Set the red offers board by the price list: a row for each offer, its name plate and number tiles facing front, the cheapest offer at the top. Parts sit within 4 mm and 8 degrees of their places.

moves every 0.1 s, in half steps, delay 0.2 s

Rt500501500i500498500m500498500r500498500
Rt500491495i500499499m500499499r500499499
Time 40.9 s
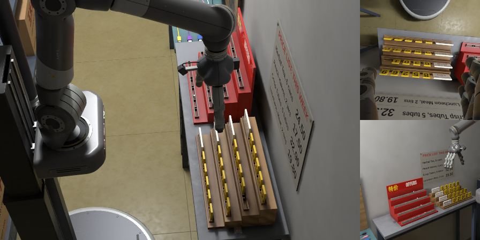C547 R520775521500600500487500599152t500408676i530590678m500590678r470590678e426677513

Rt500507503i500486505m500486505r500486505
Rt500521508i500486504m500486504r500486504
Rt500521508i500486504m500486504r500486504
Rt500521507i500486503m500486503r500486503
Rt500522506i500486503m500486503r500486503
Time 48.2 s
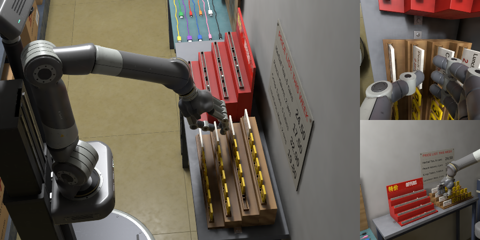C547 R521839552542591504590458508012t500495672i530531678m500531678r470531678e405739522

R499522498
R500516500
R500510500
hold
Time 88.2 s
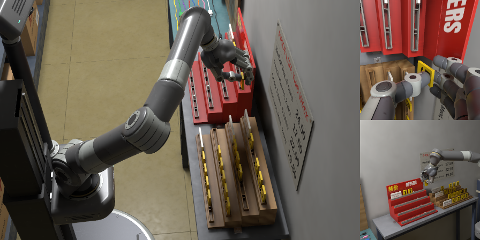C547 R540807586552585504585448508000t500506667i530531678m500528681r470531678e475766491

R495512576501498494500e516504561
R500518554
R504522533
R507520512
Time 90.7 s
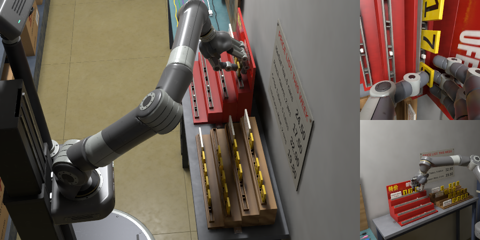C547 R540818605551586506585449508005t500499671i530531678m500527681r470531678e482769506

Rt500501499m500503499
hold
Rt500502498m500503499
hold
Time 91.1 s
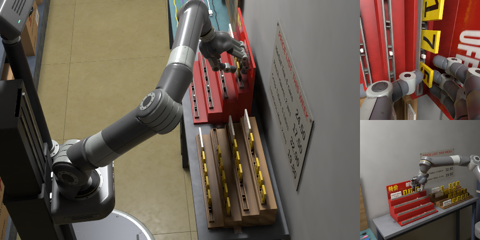C547 R540818605551586506585449508011t500494673i530531678m500529680r470531678e482769506

hold
Rm500500499
hold
R500498500
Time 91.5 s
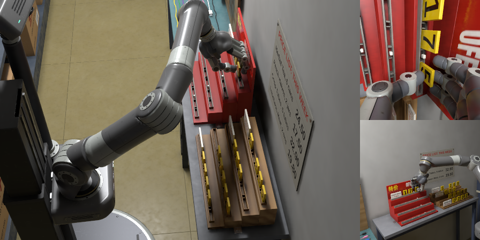C547 R540818605551586506585449508011t500496671i530531678m500531679r470531678e482769506

R500484500
R497470497
R486458489e485484494
R474456475e479482478
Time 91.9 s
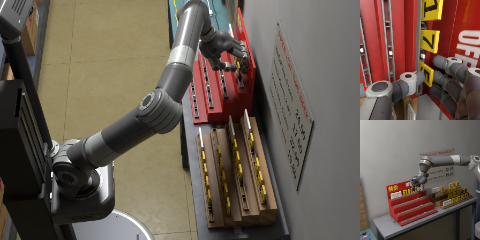C547 R540815605551586506585449508011t500496671i530531678m500530678r470531678e481768506

R465478448e477486449
R464504424498500501500e479496424
R466522414498500504500e482506414
R467534416e483514416
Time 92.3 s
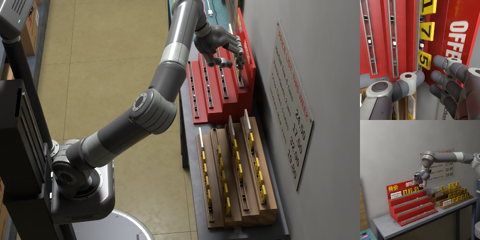C547 R533809594551586506585448508011t500496671i530531678m500530678r470531678e476766495

R467540416499502506500e483520416
R469540417e481522420
R469542417497500505500e480526421
R469544417497500505500
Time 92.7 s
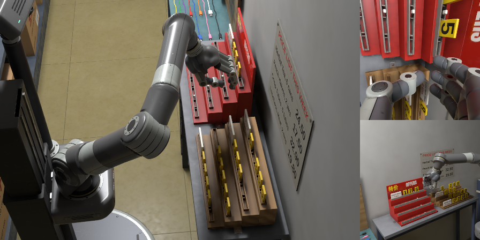C547 R527816578549587506586450508011t500496671i530531678m500530678r470531678e472770476

R470544416499500506500
R470542419499500506500
R470542419e466538430
R470544419497502505500e463542429
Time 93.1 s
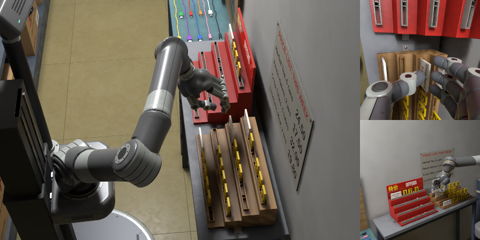C547 R519827557547588506588453508011t500496671i530531678m500530678r470531678e465777458

R471546420
R472546425499500506500
R474546433499500506500
R479550442
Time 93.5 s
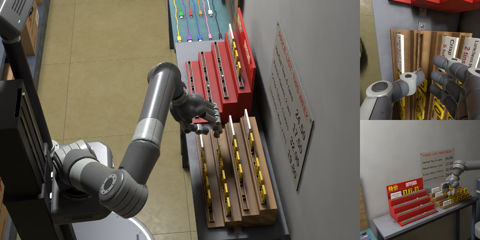C547 R513836542545589505589455508011t500496671i530531678m500530678r470531678e456788442

R488548466
R496542485
R500532497e507514496
R499524498e508510501
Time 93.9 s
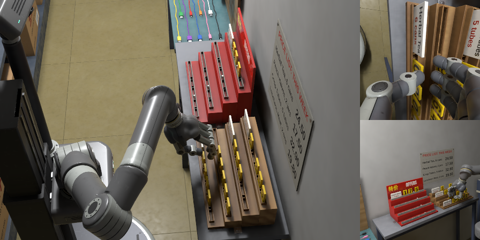C547 R509846531543590505590456509011t500496671i530531678m500530678r470531678e450794434

R500516500498500501500e506504501
R500510500
hold
hold
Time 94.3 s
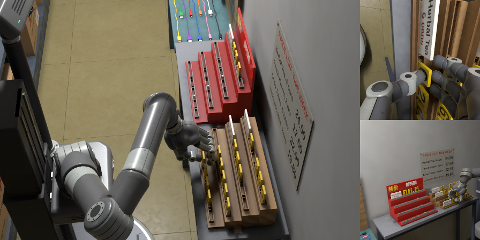C547 R509851531543590504590457509011t500496671i530531678m500530678r470531678e451796434

hold
Rt500510494m500497501
hold
Rm500497501
Rm500496501
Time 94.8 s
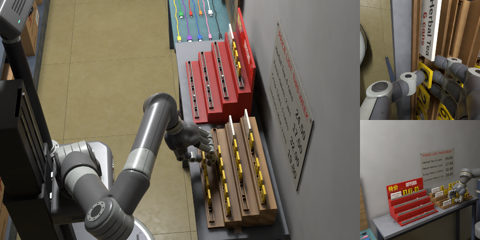C547 R509851531543590504590457509007t500500669i530531678m500530679r470531678e451796434

Rt500503498
hold
Rm500495500
hold
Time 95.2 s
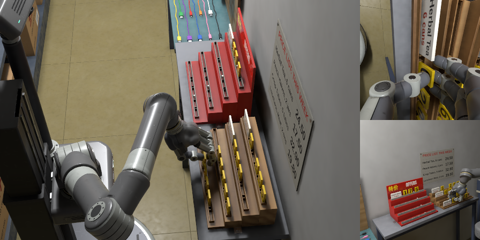C547 R509851531543590504590457509000t500505666i530531678m500528680r470531678e451796434

hold
R498488501t500501500
R498474501
R501458502
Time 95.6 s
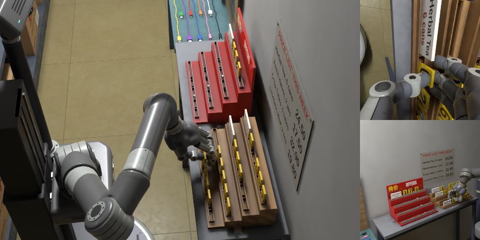C547 R509849531543590504590457509000t500505666i530531678m500527681r470531678e451795434

R504442505
R511428522502500499500e509464526
R520420543500500497500e527454543
R529426561499500496500e540448558
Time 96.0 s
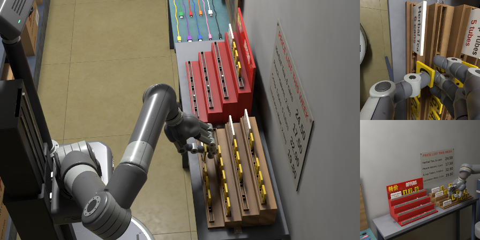C547 R510838533543590504590456509000t500505666i530531678m500527681r470531678e450790437

R533436572499500496500
R536446579501500494500
R539454582
R538458585502500496500
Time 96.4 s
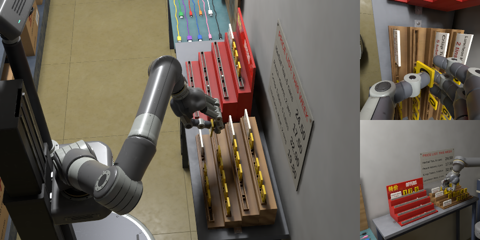C547 R517823549546589504588454509000t500505666i530531678m500527681r470531678e459777452

R540462586502500493500e540468578
R541464588502500493500e539474579
R544464588502500493500e531474583
R544468588e528478585
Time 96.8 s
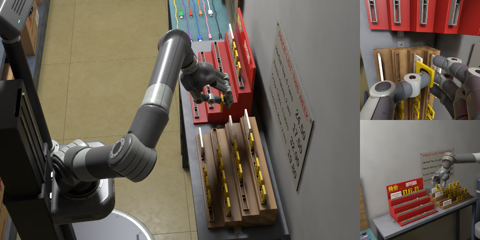C547 R528813571549587504587451508000t500505666i530531678m500527681r470531678e468769471

R544474586501498494500e529484583
R545486577502498493500e528494573
R539500564502500493500e525504559
R531516542
